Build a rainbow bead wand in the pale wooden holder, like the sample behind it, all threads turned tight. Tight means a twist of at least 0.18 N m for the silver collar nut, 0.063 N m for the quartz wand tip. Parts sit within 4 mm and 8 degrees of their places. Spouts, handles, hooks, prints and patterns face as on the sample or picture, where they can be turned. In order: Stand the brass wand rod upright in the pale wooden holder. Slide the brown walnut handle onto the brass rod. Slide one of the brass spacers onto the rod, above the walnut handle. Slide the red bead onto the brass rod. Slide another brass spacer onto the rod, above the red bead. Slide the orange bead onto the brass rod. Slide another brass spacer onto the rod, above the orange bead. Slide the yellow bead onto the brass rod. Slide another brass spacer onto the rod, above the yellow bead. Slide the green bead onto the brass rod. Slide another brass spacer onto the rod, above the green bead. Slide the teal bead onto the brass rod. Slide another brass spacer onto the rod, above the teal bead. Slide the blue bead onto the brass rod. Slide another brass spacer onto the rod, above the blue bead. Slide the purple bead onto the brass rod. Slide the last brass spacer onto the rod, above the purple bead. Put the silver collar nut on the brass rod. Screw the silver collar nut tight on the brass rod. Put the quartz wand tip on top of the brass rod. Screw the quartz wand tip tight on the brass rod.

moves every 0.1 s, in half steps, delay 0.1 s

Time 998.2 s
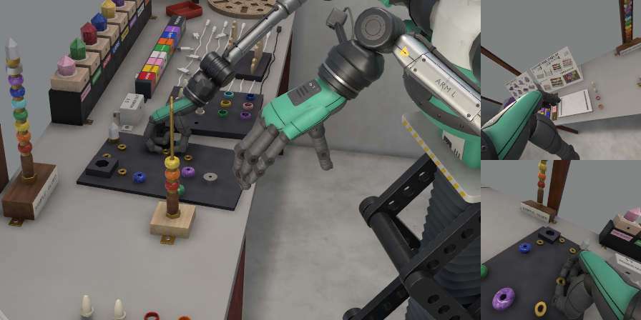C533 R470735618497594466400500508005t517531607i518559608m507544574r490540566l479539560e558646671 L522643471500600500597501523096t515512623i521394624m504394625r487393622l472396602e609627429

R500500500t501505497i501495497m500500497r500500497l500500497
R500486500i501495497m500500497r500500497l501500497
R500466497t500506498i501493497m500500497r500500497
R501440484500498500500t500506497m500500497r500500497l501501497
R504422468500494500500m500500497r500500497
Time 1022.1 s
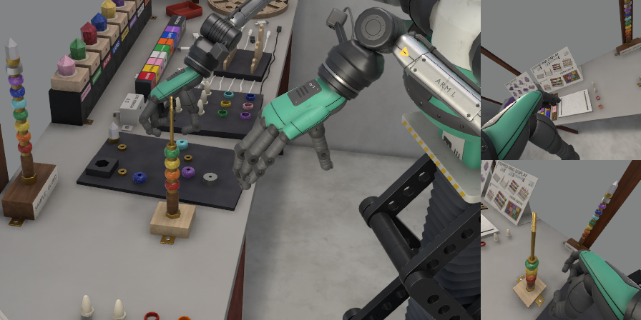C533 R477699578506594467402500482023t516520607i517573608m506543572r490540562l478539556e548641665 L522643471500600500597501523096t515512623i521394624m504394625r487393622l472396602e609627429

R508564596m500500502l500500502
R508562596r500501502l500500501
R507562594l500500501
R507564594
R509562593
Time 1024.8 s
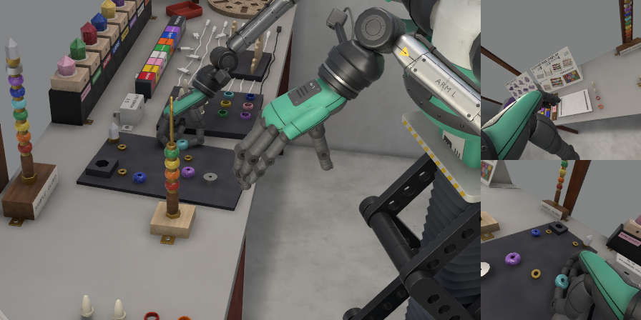C533 R479736625506594466402500482012t517527606i518564607m506543573r490540564l479539559e561641674 L522643471500600500597501523096t515512623i521394624m504394625r487393622l472396602e609627429

R500464497m500500497r500500497l501500498
R500440480m500500497l500500498
R498422460t501505498m500500497r500500497l500500498
R496412441
R496414431m500500497r500501497l500501498
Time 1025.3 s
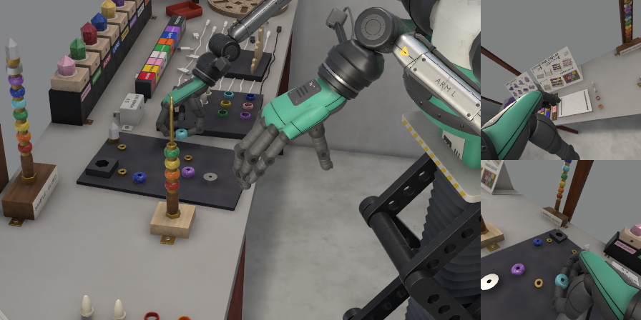C533 R479725621506594466402500483011t517528607i518564608m506543568r490540560l479539555e564637676 L522642471500600500597501523096t515512623i521394624m504394625r487393622l472396602e609627429

R496414426
R494416425m500500497l500501498
R496416424
R496416424t500504498m500501498r499501499l500501499
R494416425
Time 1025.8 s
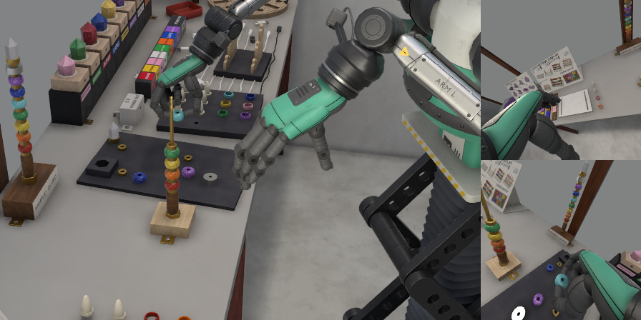C533 R478703603506594467402500483011t518528607i517564608m506544564r490541557l479541552e562635676 L522643471500600500597501523096t515512623i521394624m504394625r487393622l472396602e609627429

R496416426
R496416426m500501500r500502499l500501499e459494478
R496414424e453490473
R496414424
R497418425
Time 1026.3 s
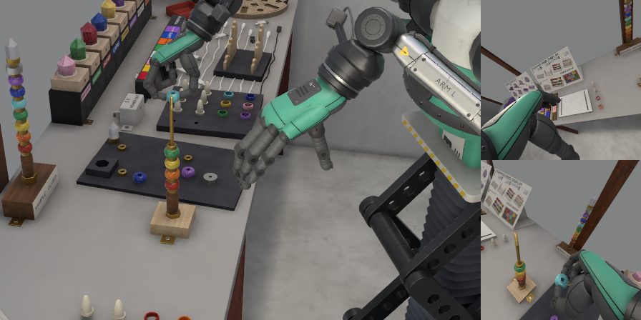C533 R477679581506594467402500483011t518528607i517564608m506545563r490543556l478542551e550634668 L522642471500600499597501523096t515512623i521394624m504394625r487393622l472396602e609627429

R497428425
R500442426
R504462438
R505480456
R503492478498500501500
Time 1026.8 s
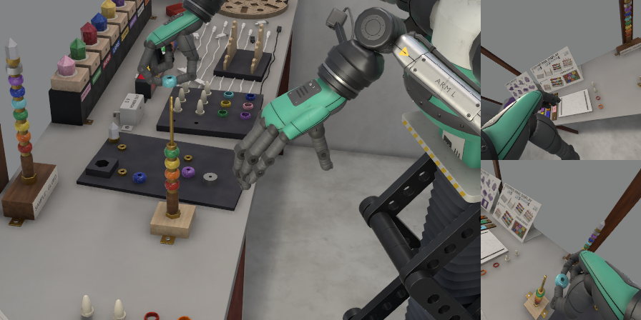C533 R477664564506594467402500482011t518528607i517564608m506545563r490543556l478542551e539633658 L522643471500600500597501523096t515512623i521394624m504394625r487393622l472396602e609627429

R501496492
hold
hold
Ri502492496
hold
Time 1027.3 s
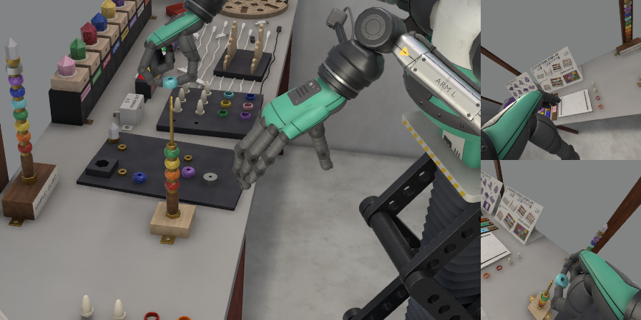C533 R477663562506594466402500482011t518528607i518564608m506545563r490543556l478542551e538633658 L522643471500600500597501523096t515512623i521394624m504394625r487393622l472396602e609627429

hold
R501500492
R503500480
R503502478
R501504482
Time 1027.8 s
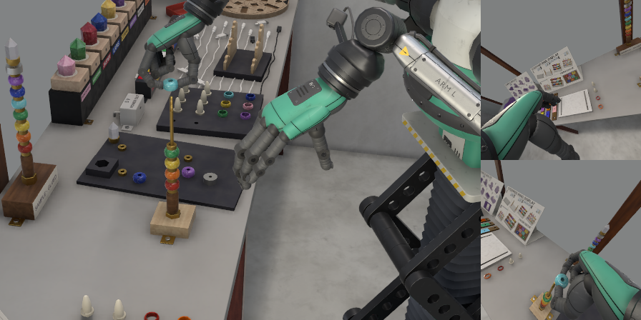C533 R478664559506594466402500482011t518528607i518564608m506545563r490543556l478542551e537633656 L522642471500600500597501523096t515512623i521394624m504394625r487393622l472396602e609627429

R502508489
R502512496
R501514502
R501516502
R500524500e501500502
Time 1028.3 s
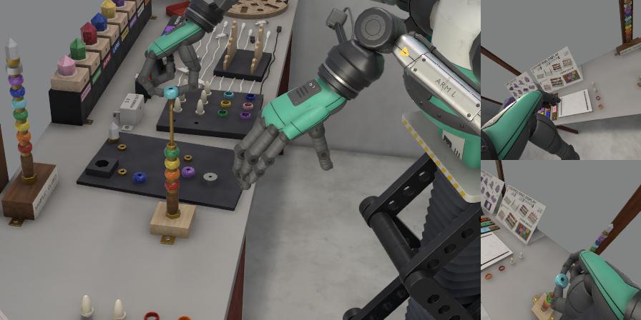C533 R478666558506594466402500482011t518528607i518564608m506545563r490543556l478542551e536634655 L522643471500600500597501523096t515512623i521394624m504394625r487393622l472396602e609627429

R500534500
R500554500
R500574500
R500584500
R500578500
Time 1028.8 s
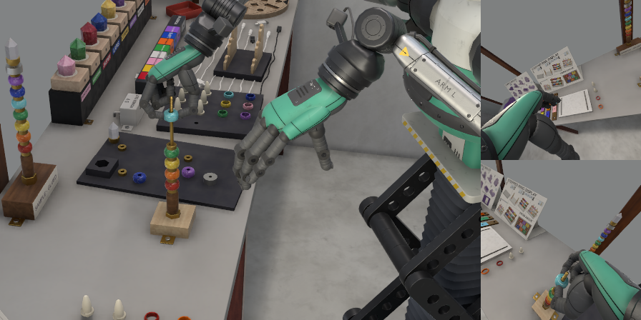C533 R478682557506594466402500482011t518528607i518564608m506545563r490543556l478542551e537639655 L522642471500600500597501523096t515512623i521394624m504394625r487393622l472396602e609627429

R500558500
R501536502
R500516500
hold
R500498500
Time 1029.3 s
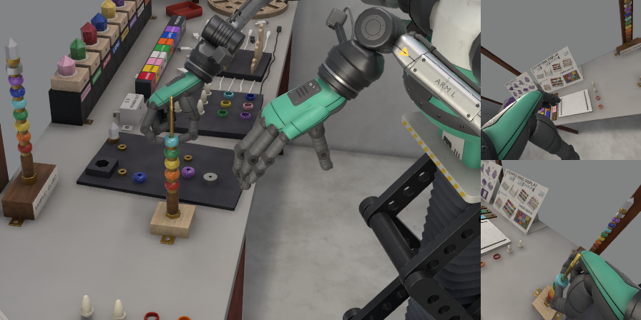C533 R478691557506594466402500482011t518528606i518564608m506545563r490543556l478542551e538642655 L522642471500600500597501523096t515512623i521394624m504394625r487393622l472396602e609627429

hold
Rt500503499i500494498
Rt500501499i500498499
R500496500t500499500i500501500
R501496504t500498500
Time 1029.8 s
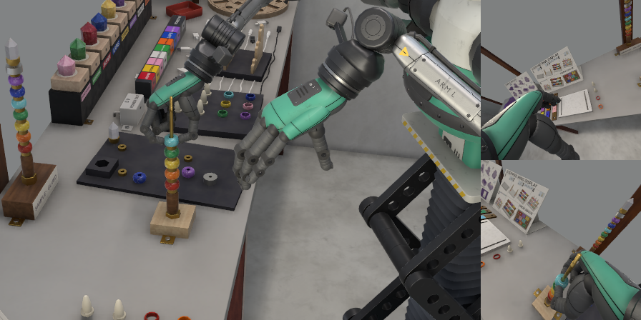C533 R478691557506594466402500482012t518528607i518565608m506545563r490543556l478542551e538642655 L522643471500600500597501523096t515512623i521394624m504394625r487393622l472396602e609627429

R499496508t500498500i501501500
R497498520t499497500i500502500
R495502534t499494501i499506499m500499502r500499501l500499501
R497514554t499496500m500499505r500499502l501497503
R502530570t500499499m500500506r500498506l501497506e540488540
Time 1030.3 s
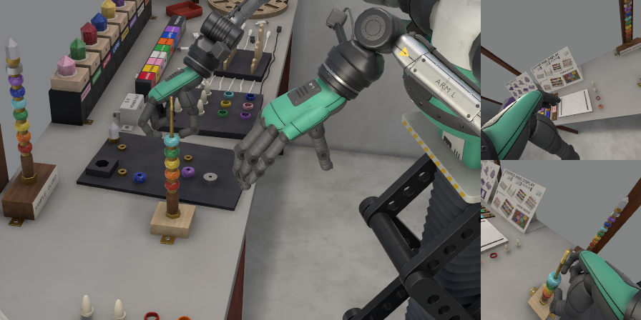C533 R477691562506594466402500482020t517522607i518570608m506545564r490542556l478542551e540641658 L522643471500600500597501523096t515512623i521394624m504394625r487393622l472396602e609627429

R508548578t500501499m500500506r500499504l501499504
R512560578m500500505r500499507l500500502
R514570577m500499505l500500502
R514570577r500499503
R514568577r500500502
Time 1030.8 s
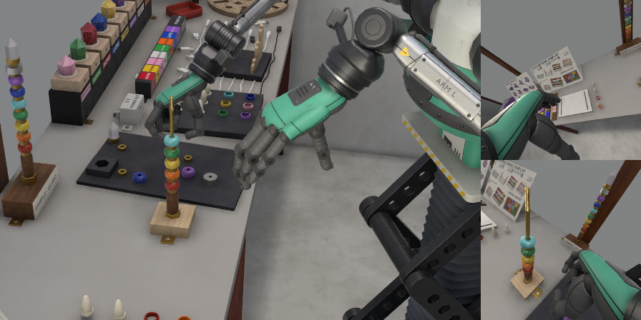C533 R479705582506594466402500482020t517522606i517572608m506544573r490540565l478539557e551640668 L522643471500600500597501523096t515512623i521394624m504394625r487393622l472396602e609627429

R516568575r500500501l501500502
R514568577
R516568575
R514564574l500500501
R514558569
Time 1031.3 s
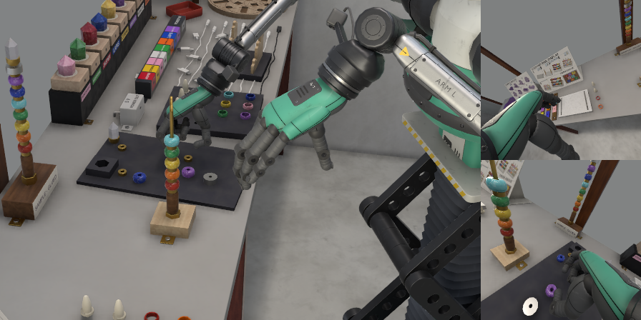C533 R483723602506594466402500482020t517522606i517572608m506544574r490540566l479539559e560640674 L522643471500600500597501523096t515512623i521394624m504394625r487393622l472396602e609627429

R509542553
R506526535
R503510518
hold
R501500502502500499500
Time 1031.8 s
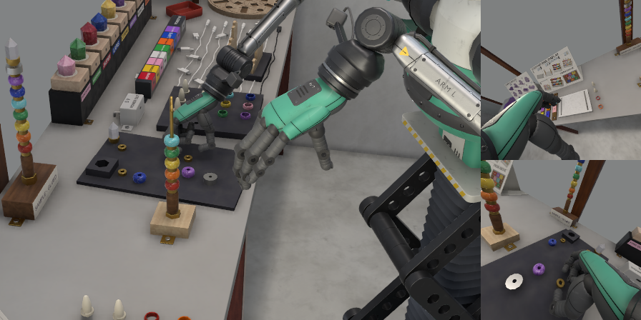C533 R484730612506594466402500483020t517522606i517572608m506544574r490540566l479539560e563639675 L522643471500600500597501523096t515512623i521394624m504394625r487393622l472396602e609627429

hold
hold
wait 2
R496510501t500505500i500495500
R493522500
R493524500i500495500
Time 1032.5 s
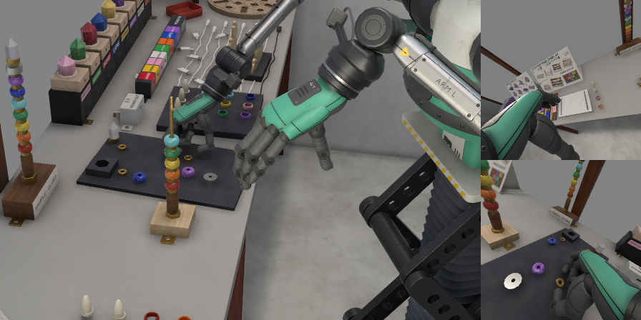C533 R484733612506594466402500482015t517526606i517568608m506543574r490540566l479539560e561640674 L522643471500600500597501523096t515512623i521394624m504394625r487393622l472396602e609627429

R496518501i500495500
Rt500501500i500495500
Rt501502500i501495500
Rt501503500i501495500
Rt500504500i500495500
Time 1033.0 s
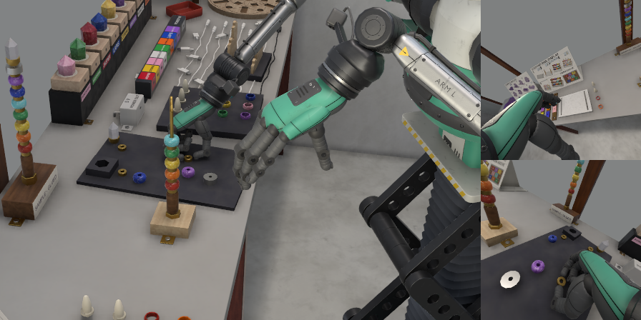C533 R483735612506594466402500482008t518529606i518561608m506543574r490540566l479539560e560642674 L522643471500600500597501523096t515512623i521394624m504394625r487393622l472396602e609627429

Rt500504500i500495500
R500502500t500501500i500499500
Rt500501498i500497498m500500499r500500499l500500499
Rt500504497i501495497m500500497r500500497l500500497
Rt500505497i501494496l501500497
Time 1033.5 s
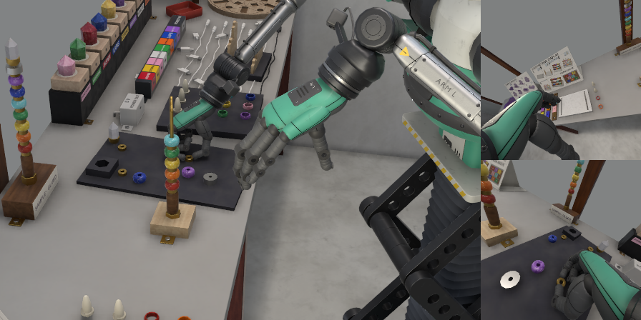C533 R483735612506594467402500483006t518530606i518559608m506543573r490540566l478539559e560642674 L522643471500600500597501523096t515512623i521394624m504394625r487393622l472396602e609627429

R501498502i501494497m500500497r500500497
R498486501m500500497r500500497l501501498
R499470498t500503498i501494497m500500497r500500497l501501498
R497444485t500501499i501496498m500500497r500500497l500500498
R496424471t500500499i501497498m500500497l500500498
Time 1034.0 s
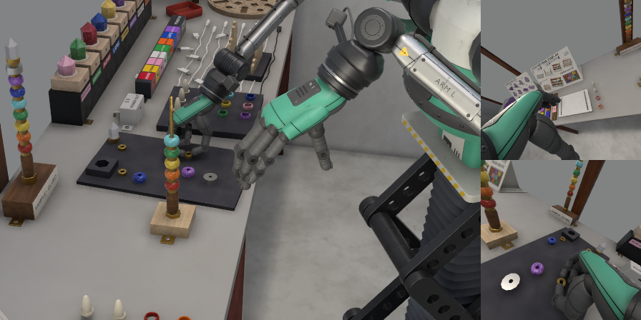C533 R483730612506594467402500483005t518532607i518560608m506544568r490540560l479540555e562639675 L522643471500600500597500523096t515512623i521394624m504394625r487393622l472396602e609627429

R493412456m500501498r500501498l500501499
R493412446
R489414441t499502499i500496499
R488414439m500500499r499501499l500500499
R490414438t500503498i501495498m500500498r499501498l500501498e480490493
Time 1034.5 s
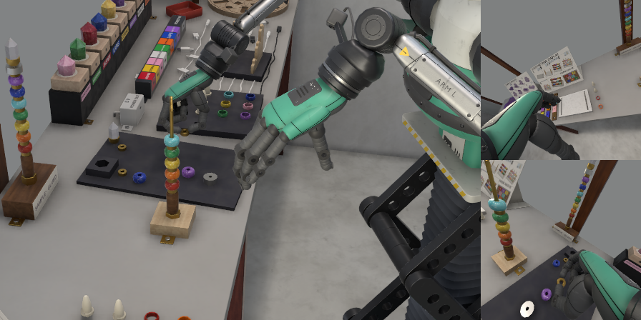C533 R481709600506594467402500483006t518531607i518559608m506544566r490541559l479541553e562637675 L522643471500600500597501523096t515512623i521394624m504394625r487393622l472396602e609627429

R491414440i501496498e473490487
R491414440t500501498r500501499e468492484
R491414440i500497498
R491414440t499500499m500500501r500500501l500499501
R490412438m500500502
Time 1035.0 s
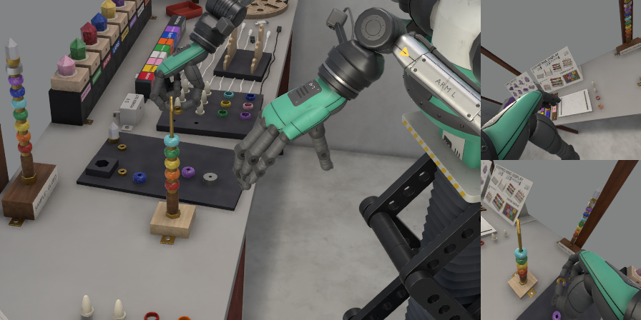C533 R479687584506594467402500483006t518531606i518560608m506544564r490542557l478542552e555635672 L522643471500600500597501523096t515512623i521394624m504394625r487393622l472396602e609627429

R490414438r500500502l500499502
R491416440
R494428438t500501499m500500501r500500501l501500501
R498442437
R503464446498500501500e465488466
